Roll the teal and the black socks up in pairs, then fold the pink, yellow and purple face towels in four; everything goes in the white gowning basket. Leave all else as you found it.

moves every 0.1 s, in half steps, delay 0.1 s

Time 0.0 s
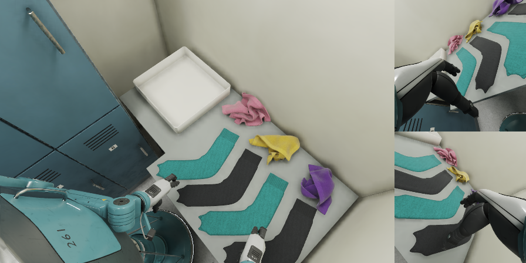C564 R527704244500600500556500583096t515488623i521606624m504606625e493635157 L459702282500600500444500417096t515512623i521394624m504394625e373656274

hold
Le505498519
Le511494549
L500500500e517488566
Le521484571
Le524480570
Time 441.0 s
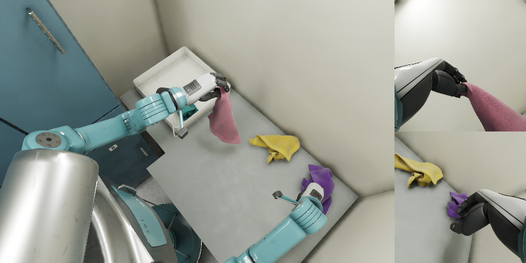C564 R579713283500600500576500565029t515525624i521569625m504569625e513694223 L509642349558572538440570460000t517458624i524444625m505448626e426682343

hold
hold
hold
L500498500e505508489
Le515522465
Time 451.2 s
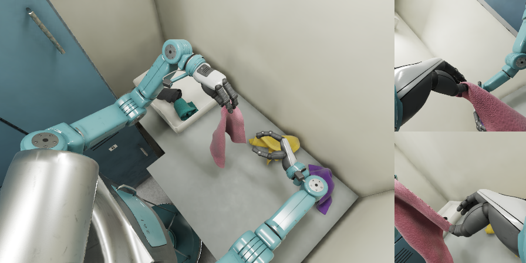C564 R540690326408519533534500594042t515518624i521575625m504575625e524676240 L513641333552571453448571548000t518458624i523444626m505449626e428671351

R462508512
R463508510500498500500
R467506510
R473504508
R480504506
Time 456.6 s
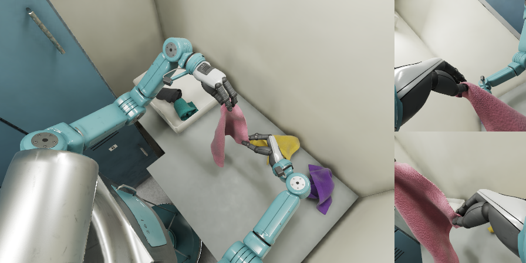C564 R531689327413532537539500592000t515538625i522551626m505549625e520685232 L513643336551572453447569549000t518458624i523444626m505449626e427671352

R515482487494512480500 L498510514502500501500
R514482489492512479500 L498512514502500501500
R514484489492512479500 L501512513503500503500
R514482489494510480500 L501512513
R512484488494510480500 L501512513501500503500
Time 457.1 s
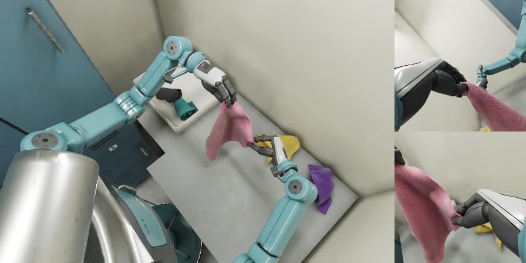C564 R535686324425551543548498588000t515538625i522551626m505549625e523685224 L512646340550574455445567550000t518458624i523444626m505449626e426670353

R511482490494512478500 L500512515501500503500
R510482491494512478500 L501512513
R510484491492510479500 L499514513504500502500
R510484491492510479500 L499516513
R510484491494512480500 L501514513503500503500
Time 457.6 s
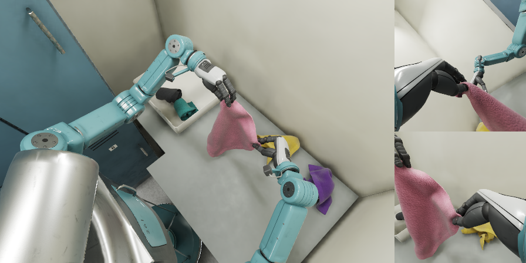C564 R539682322441567545556493583000t515538625i522551626m505549625e526683220 L512650344549576456444566551000t518458624i523444626m505449626e426670354

R508484492494512480500 L501514513
R508484492492510479500 L501514513503498503500
R508484492492510479500 L501516513503498503500
R507484494492510479500 L501516512503498503500
R505484493492510479500 L500518511503498503500
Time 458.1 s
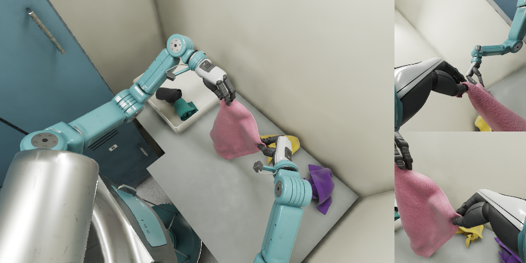C564 R542678320461580546562487577000t515538625i522551626m505549625e529681219 L513654348547578458442563552000t518458624i523444626m505449626e426669354

R507484494492508479500 L499518513505498504500
R507486494492508479500 L501518513505498504500
R507486494492510479500 L501518512503498503500
R504486495493510477500 L502518510502498505500
R503484497493510477500 L501520512502498505500
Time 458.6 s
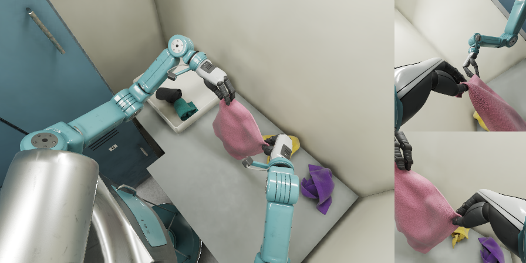C564 R545675318481589541566480573000t515538625i522551626m505549625e531678220 L513658351545580462439559552000t518458624i523444626m505449626e425669355

R503486497492510479500 L501520512505498504500
R504486495492510479500 L500520511
R504486495492510479500 L500520511503498503500
R503486497492510479500 L501520512503498503500
R503486499492508479500 L502520510503498503500
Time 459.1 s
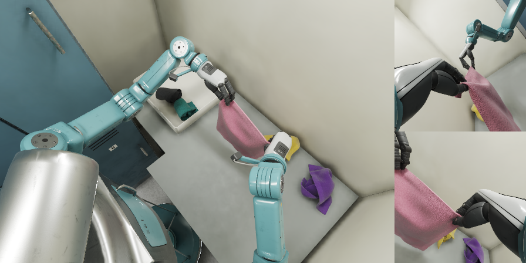C564 R547671316503593536567472568000t515538625i522551626m505549625e533675223 L513664354543583464436556553000t518458624i523444626m505449626e424669355

R503490499493508482500 L503518508503498503500
R501492498495506487500 L501514507
R501496498497504492500 L500508504502500501500
L499502502502500501500
L499500502
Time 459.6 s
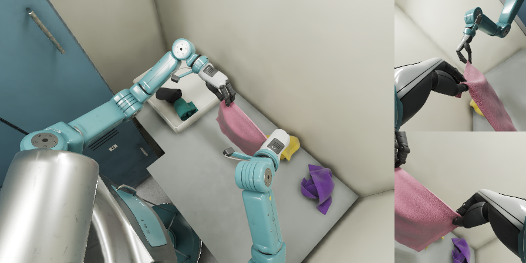C564 R547668316519594530567466566000t515538625i522551626m505549625e533673226 L513668356542584466434554553000t518458624i523444626m505448626e424669355

hold
hold
hold
hold
hold
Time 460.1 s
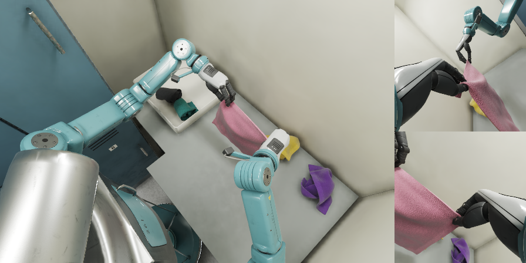C564 R548668316519594530567466566000t515538625i522551626m505549625e533673226 L513668356541585467434553554000t518458624i523444626m505448626e424669355

hold
hold
hold
hold
hold
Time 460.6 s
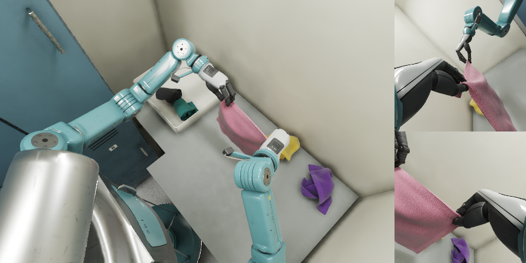C564 R548668316519594530567466566000t515538625i522551626m505549625e533673226 L513668356541585467434553554000t518458624i523444626m505448626e424669355

hold
hold
hold
hold
hold
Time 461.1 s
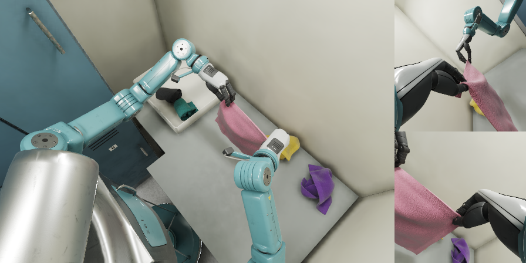C564 R548668316519594530567466566000t515538625i522551626m505549625e533673226 L513668356541585467434553554000t518458624i523444626m505448626e424669355

hold
hold
hold
hold
hold
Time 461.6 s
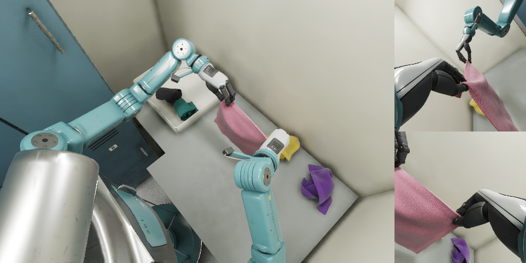C564 R548668316519594530567466566000t515538625i522551626m505549625e533673226 L513668356541585467434553554000t518458624i523444626m505448626e424669355

hold
hold
hold
hold
Le510506491
Le521512481
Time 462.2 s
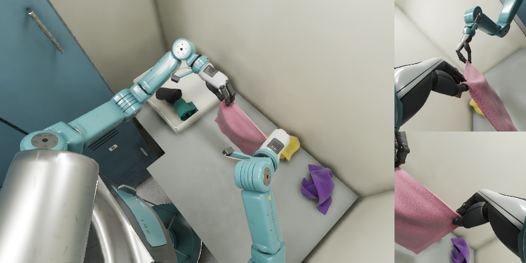C564 R547668316519594530567466566000t515538625i522551626m505549625e533673226 L513668356541585467434553554000t518458624i523444626m505448626e424669355

Le526514475
Le526512475
hold
hold
hold
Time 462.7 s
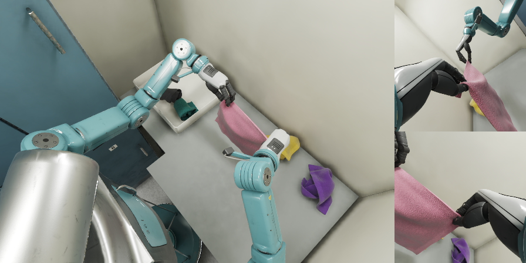C564 R548668316519594530567466566000t515538625i522551626m505549625e533673226 L513668356541585467434553553000t518458624i523444626m505448626e430672349

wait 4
R500498500e487514510
Re466534522
Re451546531
Re445544535
Re440540537
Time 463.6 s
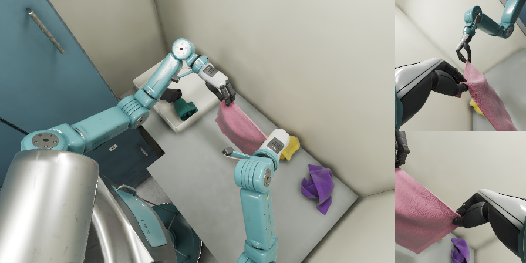C564 R547668316519594530567466566000t515538625i522551626m505549625e527678230 L513668356541585467434553553000t518458624i523444626m505448626e430672349

Re443532534
R501502498
hold
hold
hold
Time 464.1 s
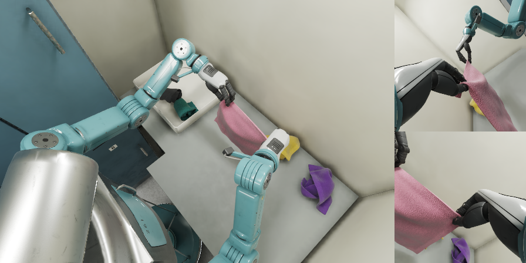C564 R547668316519594530567466566000t515538625i522551626m505549625e517685236 L513668356541585467434553554000t518458624i523444626m505448626e430672349

hold
hold
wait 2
R503500499497500501500 L502504501501500503500
R506504501e512494497 L504510500503498503500
R508508501497500503500e517490492 L508518497504496506500
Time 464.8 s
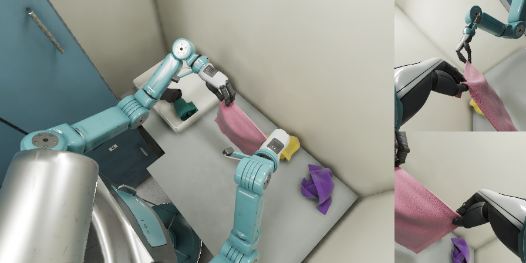C564 R548669316519594529567467566000t515538625i522551626m505549625e517685237 L513669356541585467434553554000t518458624i523444626m505448626e430672349

R509514500493500506500e519488491 L509524495505496509500
R509516500490498507500e518486493 L508526497509496510500
R507520499490498507500e518488493 L508530497509494510500
R503522497491500505500e515490491 L504530495507494510500
R500524496491500505500e514492489 L499530493507496510500
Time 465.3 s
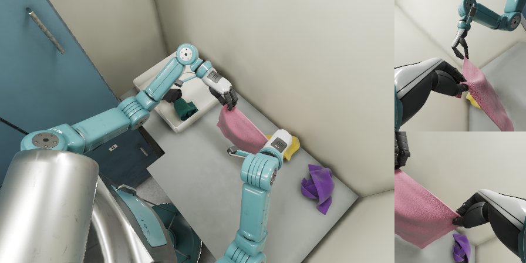C564 R549672316514596523568474568000t515538625i522551626m505549625e521682235 L515675355536589473428545554000t518458624i523444626m505448626e430673348

R494524493491500505500e518492484 L491530492506496507500
R488526488491500505500e518494479 L484530486506496507500
R483528484493500506500e511500481 L481528483506496507500
R481528483492500508500 L479526482506496507500
R481528483490500507500 L479526482503498508500e481526487
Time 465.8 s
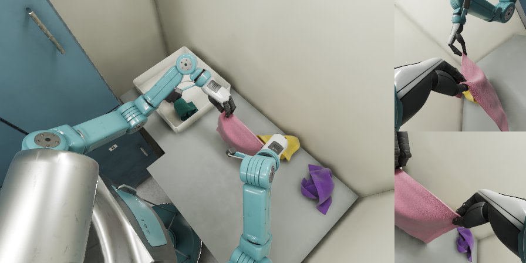C564 R547679313510598515569482570000t515538625i522551626m505549625e525681231 L513683352531593479424537553000t518458624i523444626m505448626e427678346

R483528484491498505500 L479526484503498508500e484522486
R483528484491498505500 L481526483504498506500
R483526484493500506500 L479524482504498506500
R483526484492500508500 L479524482504498506500
R483526484490500507500 L479524482504498506500
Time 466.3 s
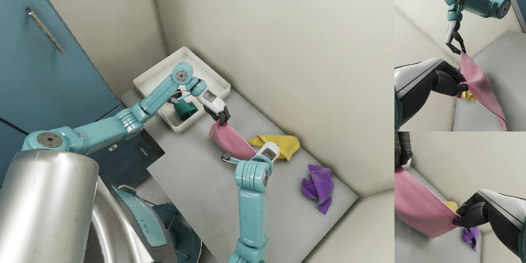C564 R542687309505600508569491571000t515539625i522551626m505549625e523684229 L508690348526595483421531553000t518458624i523444626m505448626e422684343

R484524482491500505500 L479524482505498509500
R482524481491500505500 L479524482505498509500
R481526483491500505500 L479522482504498506500
R483526484490500507500 L479524482504498506500
R483524484490500507500 L479522482504498506500
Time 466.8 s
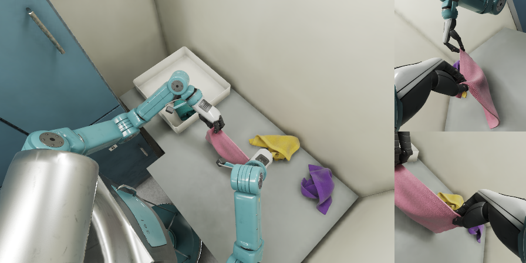C564 R537693305500600501570499572000t515539625i522551626m505549625e521686227 L502696343521597487418525552000t518458624i523444626m505448626e417688341

R482526481491500505500 L479522482504498506500
R480526480493500506500 L478524481504498506500
R482524481493500506500 L478524481504498506500
R482524481493500506500 L478524481502498505500
R482526481493500506500 L479522482502498505500
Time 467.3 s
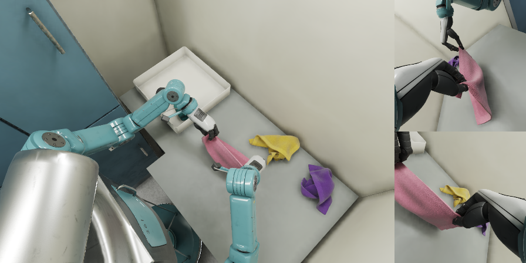C564 R532700300495600494569508572000t515539625i522551626m505549625e519689225 L497702338516598491416519551000t518458624i523444626m505448626e411692339

R482526481493500506500 L478522481502498505500
R482524481493500506500 L478522481504498506500
R482524481495500507500 L478522481504496506500
R482524481495500507500 L478522481502496505500
R484522482493502506500 L479522482502498505500
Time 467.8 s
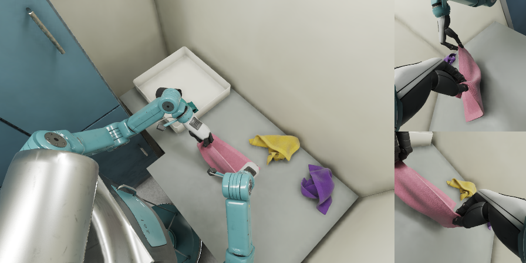C564 R526706296490599489569515571000t515539625i522551626m505549625e516692221 L491707334512599493414514549000t518458624i523444625m505448626e405695336

R485520485494500504500 L482518486502498505500
R490514489496500505500 L487514490
R493510490 L491508492501500503500
L493506495
hold
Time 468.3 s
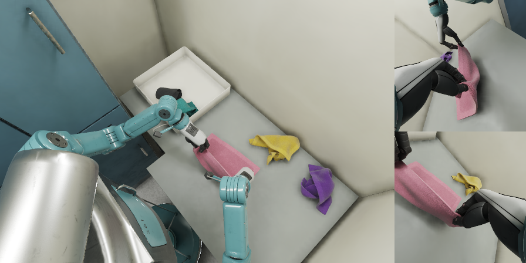C564 R523710293486598485568521570000t515539625i522551626m505549625e514694219 L487711330510599494413511548000t518458624i523444625m505448626e401697333

hold
hold
R504502502 L501502503
R506502507497500501500 L500504504
R510506511 L504506506501502498500
R513508515497498501500 L505510509499502497500
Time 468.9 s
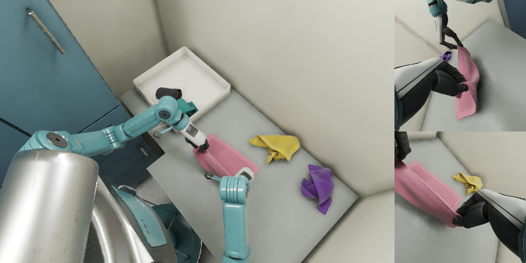C564 R523711293485598485568521570000t515539625i522551626m505549625e514694220 L487712330509599495413511548000t518458624i523444625m505448626e401697333

R515510520497498501500 L507512510497502497500
R518510523 L508514512497504497500
R520512524498498504500 L510514513498504495500
R518512523498498504500 L510514513
R518512523497498503500 L511514514497502497500
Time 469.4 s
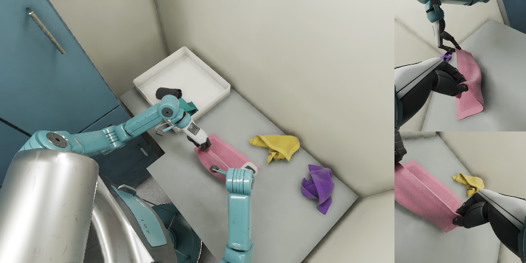C564 R527713298484597482567524571000t515539625i522551626m505549625e515692224 L489715333513599493415515550000t518458624i523444625m505448626e401697334

R520512524 L512514516498504495500
R520512524497500503500e518482514 L512514518498504495500
R519514521497500503500e526476511 L512514518498502495500
R522514520498498504500e519480513 L514514517498502495500
R519516521498498504500e509486515 L514516517497502497500
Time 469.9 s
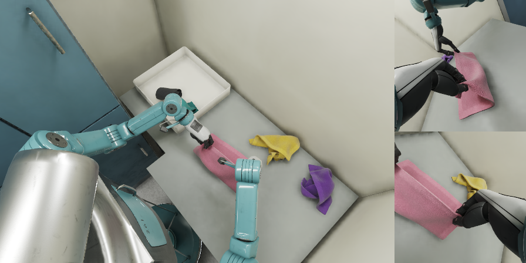C564 R532717304482596479565528570000t515539625i522551626m505549625e518688229 L493719337516598490417519552000t518458624i523444626m505448626e403697334

R517518521497498503500e511484516 L512516516497502497500
R515518520e516480514 L511518516496502494500
R516518518497498501500e511482514 L511518516496502494500
R517522516497498503500 L511518514498502495500
R514524517 L511518514498502495500
